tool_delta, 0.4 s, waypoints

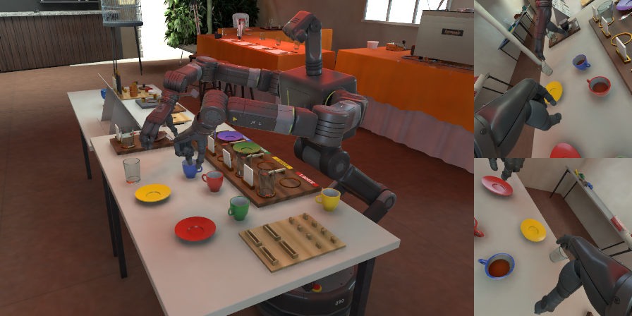R -259 494 1254, 1 100 -1, -51 0 -86, 96, tips 15 -25 116, 22 119 116, 4 120 117, -12 120 114, -28 115 94. L -123 468 1017, 0 100 0, 75 0 -66, 8, tips 15 -30 125, 15 -63 126, 6 -44 74, -10 -40 66, -22 -39 60. Base. Camera 622, 1 40 91, 100 -1 0

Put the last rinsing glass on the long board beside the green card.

R461572508500498551500t500499499i500501499m500500500r500499500l500501499 L500500500t500500500i500500500m500500499r500500500l500500500 B500500500
